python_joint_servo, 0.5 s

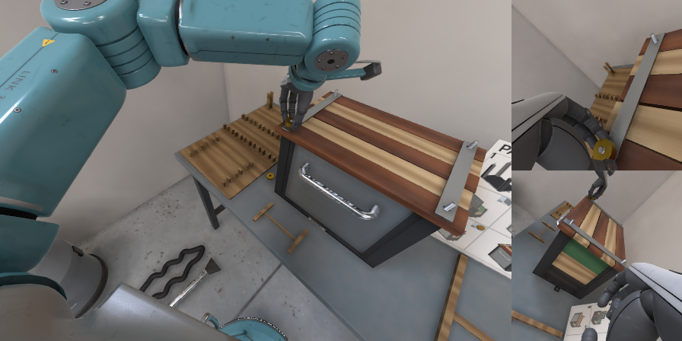R joints 92 93 -57 89 119 -91 -48, 406 -500 339, 0 -1 -100, 64 77 0, 20, tips 17 23 107, 17 71 108, 6 44 74. L joints 118 16 -96 91 71 -100 106, 572 82 294, 0 0 -100, -82 -57 0, 22, tips 15 -27 124, 24 -64 126, 6 -64 125. Torso joints 236. Base. Head 20 49. Camera 171 27 559, 62 23 -75, 35 -94 0
right.servo_j([1.606, 1.619, -0.991, 1.546, 2.076, -1.583, -0.840])
right.gripper.move(0.020)
right.move_thumb(0.017, 0.023, 0.107)
right.move_index(0.017, 0.071, 0.108)
right.move_middle(0.006, 0.044, 0.074)
left.servo_j([2.057, 0.276, -1.678, 1.585, 1.239, -1.741, 1.854])
left.gripper.move(0.022)
left.move_thumb(0.015, -0.027, 0.124)
left.move_index(0.024, -0.064, 0.126)
left.move_middle(0.006, -0.064, 0.125)
torso.move(0.236)
base.move(0.000, 0.000, 0.000)
head.move(0.353, 0.850)

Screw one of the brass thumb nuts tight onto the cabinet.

right.servo_j([1.609, 1.619, -0.988, 1.543, 2.076, -1.587, -0.840])
right.move_thumb(0.016, 0.022, 0.106)
right.move_index(0.017, 0.070, 0.108)
left.servo_j([2.057, 0.388, -1.660, 1.704, 1.198, -1.567, 1.585])
left.gripper.move(0.004)
left.move_thumb(0.019, -0.058, 0.113)
left.move_index(0.021, -0.046, 0.119)
left.move_middle(0.005, -0.047, 0.118)
torso.move(0.234)
head.move(0.351, 0.851)
